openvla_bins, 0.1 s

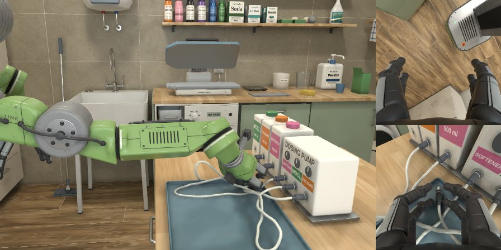R 169 150 876, 43 48 76, 82 16 -55, 21, tips 19 -19 147, 18 18 147, -18 16 146, -18 -18 147. L -495 122 956, 0 97 25, -58 20 -79, 126, tips 18 74 147, 18 -74 147, -18 -74 147, -18 74 147. Base. Camera 400, 1 -97 -26

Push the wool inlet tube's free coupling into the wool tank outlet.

127 128 128 134 129 123 42 128 128 128 128 128 128 128 129 128 128 128 128 128 128 128 128 128 128 255 128 128 128 128 128 128 128 128 128 128 128 128 128 128 128
